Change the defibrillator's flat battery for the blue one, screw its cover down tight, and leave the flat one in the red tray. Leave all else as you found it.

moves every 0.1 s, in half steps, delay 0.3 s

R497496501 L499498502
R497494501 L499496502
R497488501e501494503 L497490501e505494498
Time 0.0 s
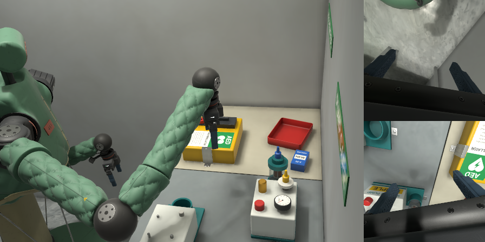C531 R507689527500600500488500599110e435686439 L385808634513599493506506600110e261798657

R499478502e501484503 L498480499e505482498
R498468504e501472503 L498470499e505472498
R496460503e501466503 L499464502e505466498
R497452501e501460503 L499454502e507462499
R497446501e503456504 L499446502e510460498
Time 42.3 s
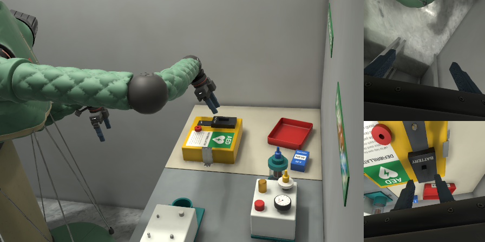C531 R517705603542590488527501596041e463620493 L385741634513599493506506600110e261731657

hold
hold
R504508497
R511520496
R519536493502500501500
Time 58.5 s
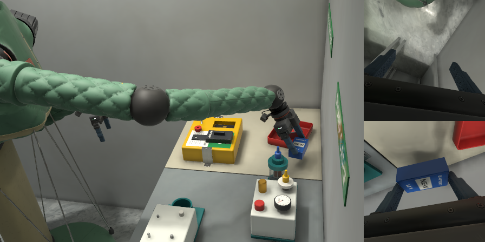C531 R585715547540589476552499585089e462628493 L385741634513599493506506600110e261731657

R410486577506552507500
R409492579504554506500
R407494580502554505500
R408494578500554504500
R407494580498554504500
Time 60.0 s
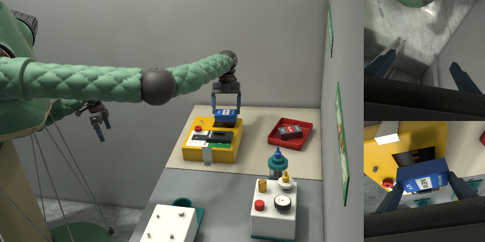C531 R523711601488588453597500475089e466629522 L385741635513599493506506600110e261731657

hold
hold
R498496499
hold
hold
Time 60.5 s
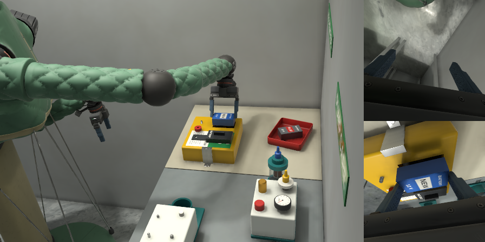C531 R522715601487588454596500473089e466631523 L385741634513599493506506600110e261731657

R499498497
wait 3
R498496499
R497500496
R495504496501500498500
R497506496
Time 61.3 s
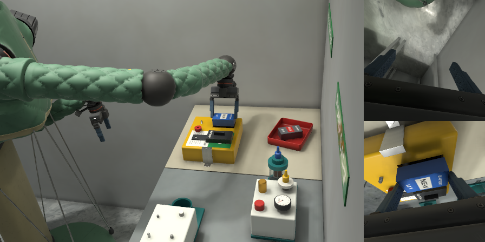C531 R522715601487588454596500473089e466632523 L385741634513599493506506600110e261731657

R497506496
R499506497
R498506499
R498506499500500500500
R498506499
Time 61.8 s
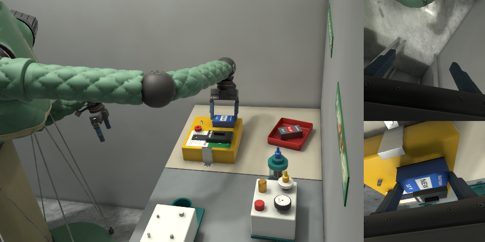C531 R522718600487588454596500473089e466633522 L385741634513599493506506600110e261731657

R498506499
R498506499
R498506499
R498506499
R498504499
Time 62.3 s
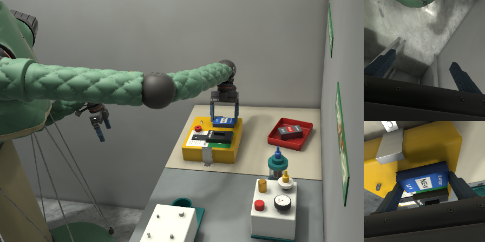C531 R522720600487588454596500473089e466634523 L385741634513599493506506600110e261731657

R498496499
hold
hold
hold
hold
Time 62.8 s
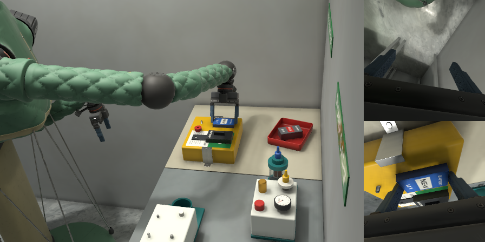C531 R522721601487588454596500473089e466635523 L385741635513599493506506600110e261731657

hold
R496496498500500500514
hold
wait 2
R498494499
R498482499
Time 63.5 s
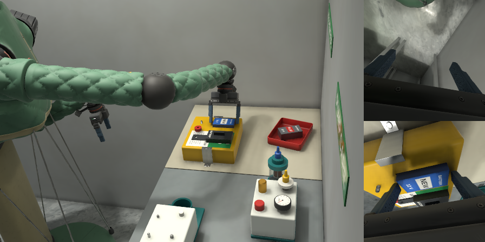C531 R522721601487588454596500473103e466635523 L385741634513599493506506600110e261731657

R497462496502498501500
R496436494504492500500
R493426486508478502500
R486438473514458504500
R481458465516442503500
R480478462516436503500
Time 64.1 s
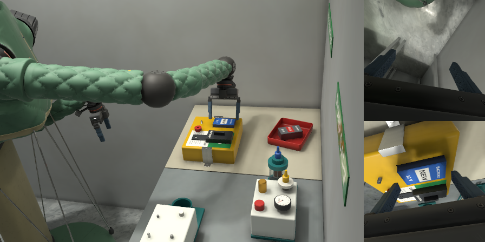C531 R522712600489589455597500477103e466628518 L385741635513599493506506600110e261731657

R482490463514434502500
R482496463511432501500
R482498463507430499500
R481498465504432497500
R481496466503432495500
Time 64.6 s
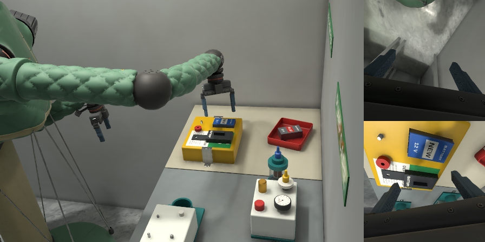C531 R518705591508594466595503531103e464621496 L385741634513599493506506600110e261731657

R480496464499432493500
R480496464495434491500
R482496467494438490500
R483496474494446490500
R489496481494462493500
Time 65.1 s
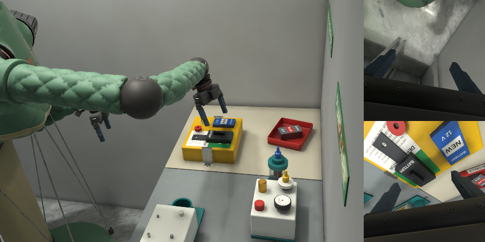C531 R513705582529593480560499580103e458616477 L385741634513599493506506600110e261731657

R492498489495478496500
hold
hold
R499496502501500498500
hold
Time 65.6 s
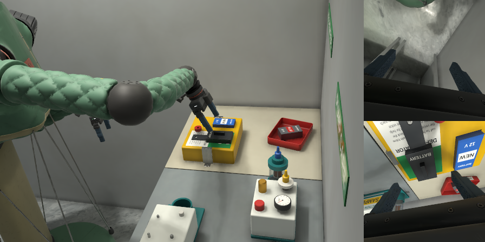C531 R511704576541590488527500596103e454614469 L385741634513599493506506600110e261731657

hold
R503506499500500500460
R510520498499500502460
R517536497499500502460e508516517
R521544497500500500460
